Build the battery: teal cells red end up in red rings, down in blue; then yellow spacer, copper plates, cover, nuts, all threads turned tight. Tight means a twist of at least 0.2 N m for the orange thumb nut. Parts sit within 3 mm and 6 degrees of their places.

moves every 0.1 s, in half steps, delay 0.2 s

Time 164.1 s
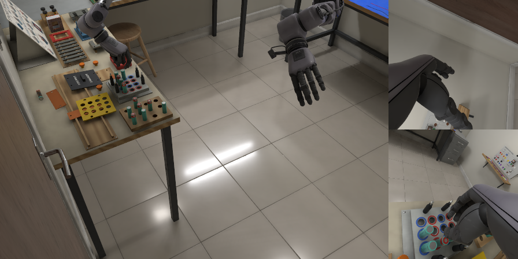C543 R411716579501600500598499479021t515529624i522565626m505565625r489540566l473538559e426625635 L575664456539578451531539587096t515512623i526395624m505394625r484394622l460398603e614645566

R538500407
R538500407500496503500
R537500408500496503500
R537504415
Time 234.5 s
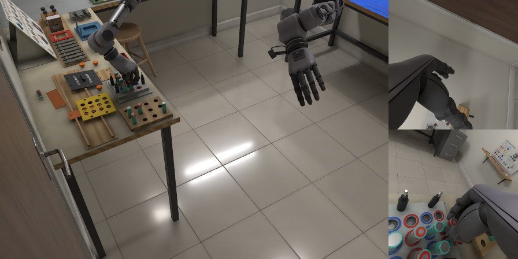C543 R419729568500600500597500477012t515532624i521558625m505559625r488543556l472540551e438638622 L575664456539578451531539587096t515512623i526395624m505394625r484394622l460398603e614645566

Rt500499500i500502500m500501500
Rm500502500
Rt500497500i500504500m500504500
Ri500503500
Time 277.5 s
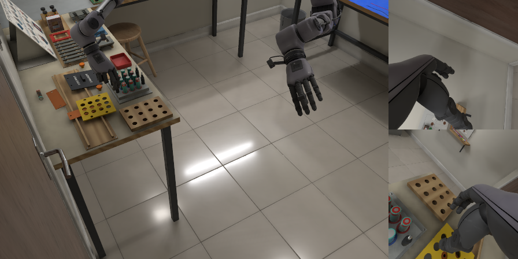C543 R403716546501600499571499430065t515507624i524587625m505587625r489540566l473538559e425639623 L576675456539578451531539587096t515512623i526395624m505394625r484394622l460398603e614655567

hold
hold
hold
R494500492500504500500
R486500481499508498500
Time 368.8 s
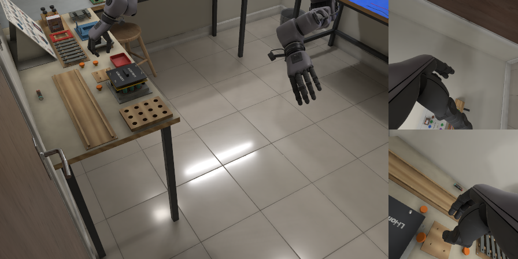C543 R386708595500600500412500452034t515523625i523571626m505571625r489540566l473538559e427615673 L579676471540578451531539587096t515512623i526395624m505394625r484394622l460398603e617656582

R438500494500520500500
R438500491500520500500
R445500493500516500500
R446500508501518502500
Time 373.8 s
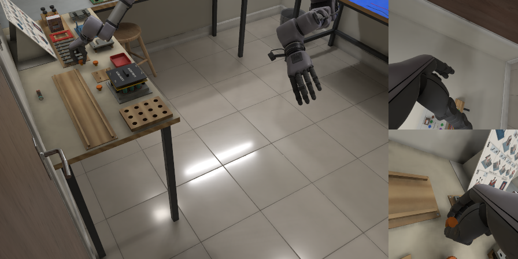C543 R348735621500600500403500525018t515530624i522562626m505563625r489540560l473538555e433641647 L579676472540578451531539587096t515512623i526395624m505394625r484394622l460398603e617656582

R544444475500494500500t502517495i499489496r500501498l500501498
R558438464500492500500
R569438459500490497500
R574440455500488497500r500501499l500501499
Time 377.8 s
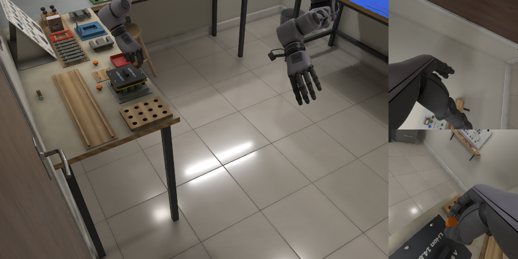C543 R427710574500600500576500435018t515530624i522562625m505563625r488542556l472540552e426628659 L579676472540578451531539587096t515512623i526395624m505394625r484394622l460398603e617656582

R500458500e503458500 L500458500e498456501
R500462500e503462500 L500462500e498460501
R500474500e503474500 L500474500e498472501
R500490500
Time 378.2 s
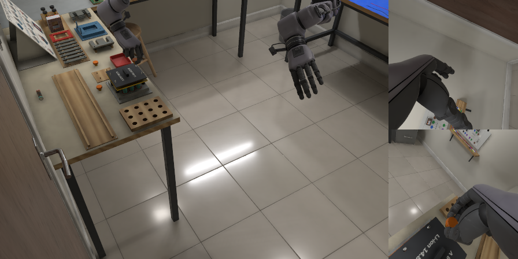C543 R427702574500600500576500435018t515530624i522562625m505563625r488542556l472540552e425619659 L579668472540578451531539587096t515512623i526395624m505394625r484394622l460398603e617648582

hold
hold
hold
hold
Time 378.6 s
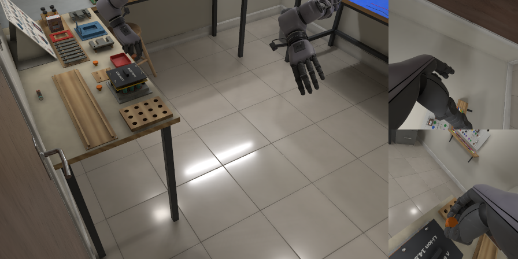C543 R427700574500600500576500435018t515530624i522562625m505563625r488542556l472540552e426618659 L579666472540578451531539587096t515512623i526395624m505394625r484394622l460398603e617646582

R501498502500488500500
R502498503500472500500
R505500506500454500500
R506500508500438500500
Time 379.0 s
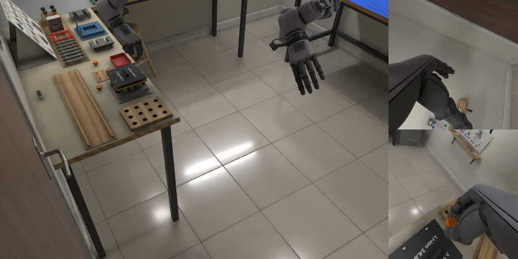C543 R427700575500600500582500443018t515530624i522562625m505563625r488542556l472540552e426619657 L579666472540578451531539587096t515512623i526395624m505394625r484394622l460398603e617646582

R507500510500428500500
R506500508501426502500
R507500510503426500500
R507506510502426499500
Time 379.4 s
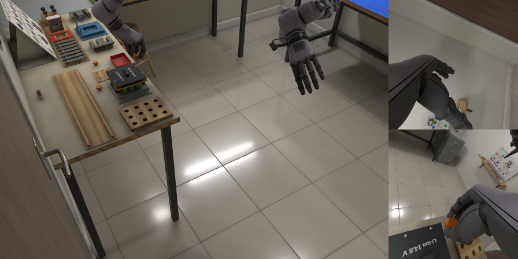C543 R428700577500600499599500489018t515530624i522562625m505563625r488542556l472540552e430628648 L579666472540578451531539587096t515512623i526395624m505394625r484394622l460398603e617646582

R506522508500434500500
R508540507501442502500t503518494r500501500l500501499
R505556504503464500500
R503562500503484500500
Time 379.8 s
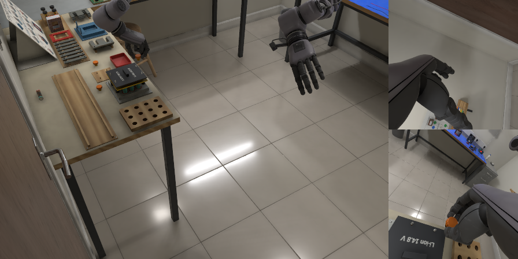C543 R429703578500600499594500534018t515530624i522562625m505563625r488542556l472540551e438637640 L579666472540578451531539587096t515512623i526395624m505394625r484394622l460398603e617646582

R498550501
R501534502
R501516502
hold
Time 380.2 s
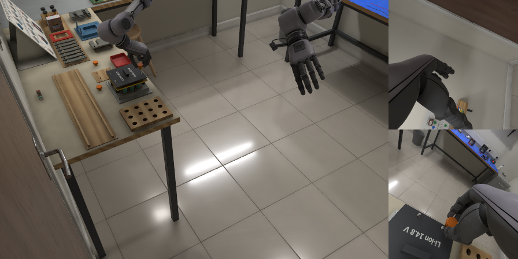C543 R430716579501600500589499545018t515530624i522562626m505563625r488543556l472541551e448644630 L579666472540578451531539587096t515512623i526395624m505394625r484394622l460398603e617646582

R500500500
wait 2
R500506500
R500512500
R500512500
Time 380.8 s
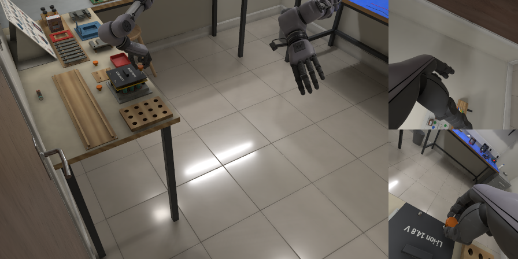C543 R430716579500600500589500545018t515530624i522562626m505563625r488543556l472541551e449645629 L579666472540578451531539587096t515512623i526395624m505394625r484394622l460398603e617646582

R500512500
R500512500
R500510500
hold
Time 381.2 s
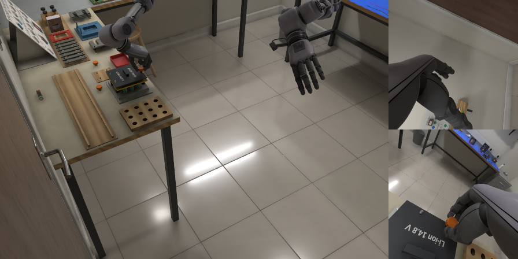C543 R430719579500600500589500545018t516530624i522562626m505563625r488543556l472541551e450645628 L579666472540578451531539587096t515512623i526395624m505394625r484394622l460398603e617646582

hold
R499502498498522501500
R500502500498550501500
R500502500498578501500t501517495
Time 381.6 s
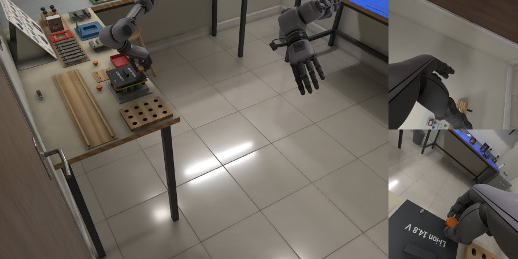C543 R430720579500600500592500539018t516530624i522562625m505563625r488543556l472541551e449645629 L579666471540578451531539587096t515512623i526395624m505394625r484394622l460398603e617646582

R500502500500596500500
R500502500500604500500
R500502500498608501500
R498502501497608500500
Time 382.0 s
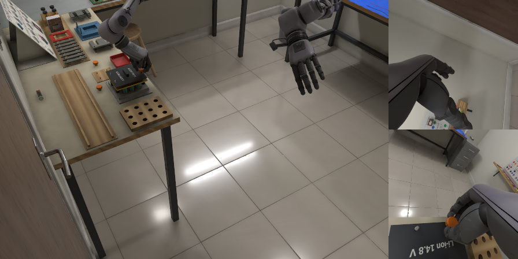C543 R431720579500600501599501483018t515530624i522562625m505563625r488543556l472541551e443640640 L579666472540578451531539587096t515512623i526395624m505394625r484394622l460398603e617646582

R498502501497608500500
R498502501498608501500
R498502501498606501500
R498502501498600501500
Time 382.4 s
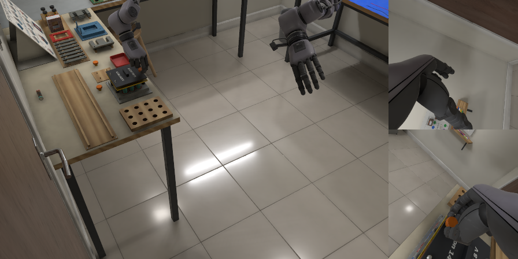C543 R431720579500600501555501417018t515530624i522562625m505563625r488543556l472541551e442631659 L579666472540578451531539587096t515512623i526395624m505394625r484394622l460398603e617646582

R500502503498596501500
R500502503500592503500
R500502503500590503500 L498500501
R500502503500590503500
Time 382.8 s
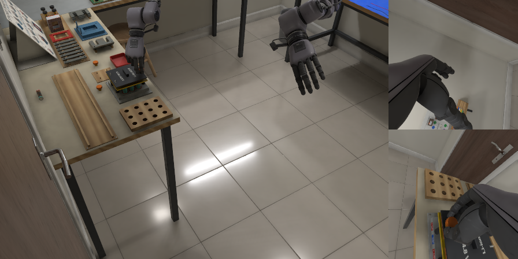C543 R431720579501600500484500401018t515530624i522562625m505563625r488543556l472541551e460633668 L579666471540578451531539587096t515512623i526395624m505394625r484394622l460398603e617646582

R500504503501594502500
R501504502501600502500
R500502503501602502500
R500502503500606500500
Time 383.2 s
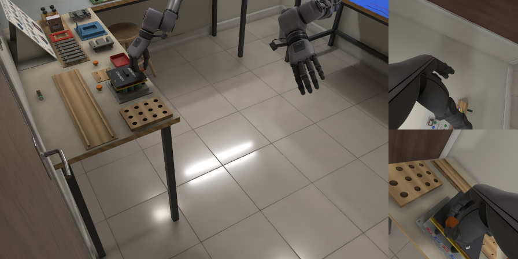C543 R431720578500600500419500442018t515530624i522562625m505563625r488543556l472541551e484641661 L579666471540578451531539587096t515512623i526395624m505394625r484394622l460398603e617646582

R500504503500610500500
R500504503501610502500
R501502502503610500500
R501502502502610499500
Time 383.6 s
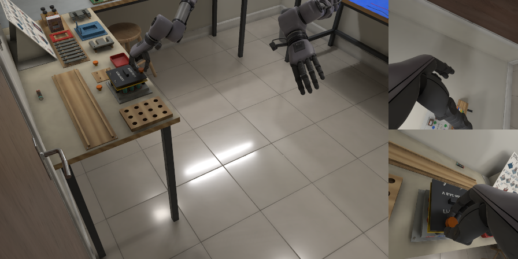C543 R431720578500600499400500507018t515530624i522562625m505563625r488543556l472541551e490646649 L579666471540578451531539587096t515512623i526395624m505394625r484394622l460398603e617646582

R501504502502606499500
R501504502502602499500
R501502502502588499500
R501502502502564499500
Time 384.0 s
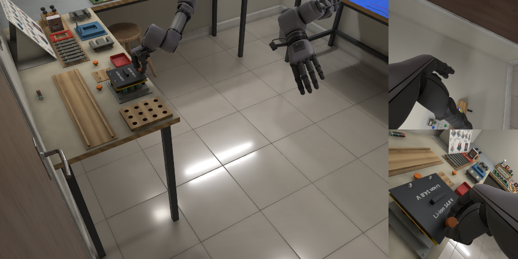C543 R430720578499600499444500583018t515530624i522562625m505563625r488543556l472541551e485651626 L579666472540578451531539587096t515512623i526395624m505394625r484394622l460398603e617646582

R503502500502536499500
hold
hold
Rt502516495i499490497
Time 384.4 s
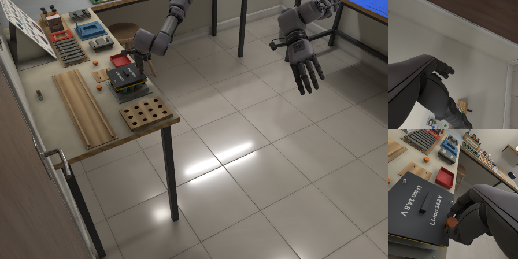C543 R430720578499600500471500596018t515530624i522562625m505563625r488543556l472541551e479652621 L579666472540578451531539587096t515512623i526395624m505394625r484394622l460398603e617646582

R503502500500496497500t501508498i500495499m500496499
R503502500500490497500t500499500i500501500m500499500
R503502500499472498500m500501500
R503502500500450500500
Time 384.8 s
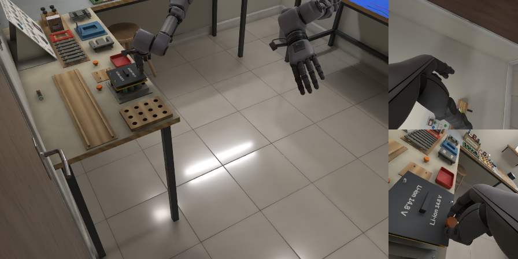C543 R430720578500600500469499595019t515529624i522562626m505563625r488543556l472541551e479652621 L579666472540578451531539587096t515512623i526395624m505394625r484394622l460398603e617646582

R502502499500424500500t499500500i500501500m500501500
R502500499498404501500t500499500m500502500
R503500500498394501500t500497500i500502500m500504500
R503500500500394500500
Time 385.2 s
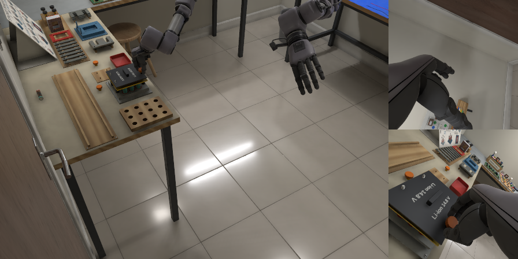C543 R430720578500600500424500565023t515528624i522565626m505565626r488543556l472541551e488651631 L579666471540578451531539587096t515512623i526395624m505394625r484394622l460398603e617646582

R500498500498392501500t500499500i500502499m500502500
R498498501498390501500
R500498503498392501500r500498504l500498503
R501496502497392500500i500501500r500497506l500499504
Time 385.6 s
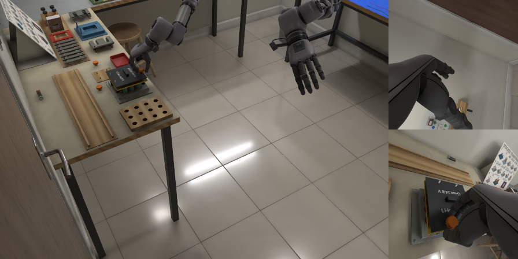C543 R431721578500600501400500502028t515525624i522567625m505568625r488543556l472541551e491647645 L579666472540578451531539587096t515512623i526395624m505394625r484394622l460398603e617646582

R501496502497394500500r500497507l500499504
R498496501497396500500r500499506l500499505
R498498501498400501500
R498498501498406501500l500499504
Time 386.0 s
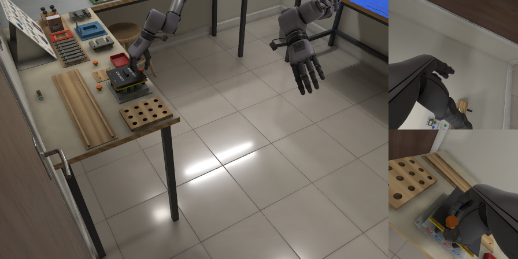C543 R431720579500600501435501424028t515526624i522568625m505568625r489540563l473539555e479639664 L579666472540578451531539587096t515512623i526395624m505394625r484394622l460398603e617646582

R497498500499408498500r500500501
R497496500499408498500
R497496500500402500500
R500498500502398499500
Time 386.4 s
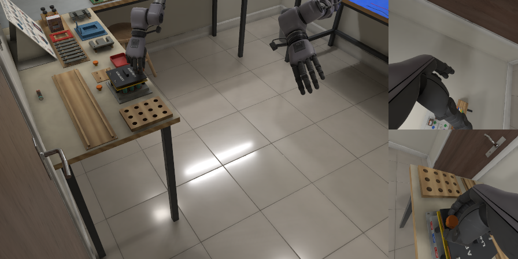C543 R431720579499600500499500400028t515526624i522568625m505568625r489540565l473538559e459633668 L579666472540578451531539587096t515512623i526395624m505394625r484394622l460398603e617646582

R499498498500394497500
R498496497500394497500
R499496498500390497500
R499498498500392497500
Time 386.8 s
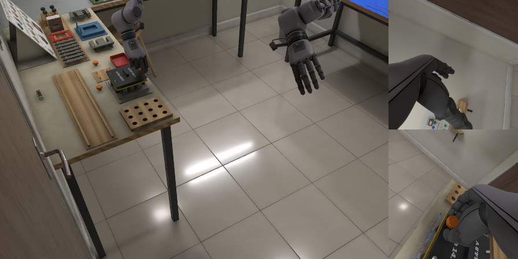C543 R430721580499600501562501421028t515526624i522568625m505568625r489540566l473538559e444631662 L579666472540578451531539587096t515512623i526395624m505394625r484394622l460398603e617646582

R499498498500392497500
R498498497502392499500
R498498497502400499500
R500498497502414499500
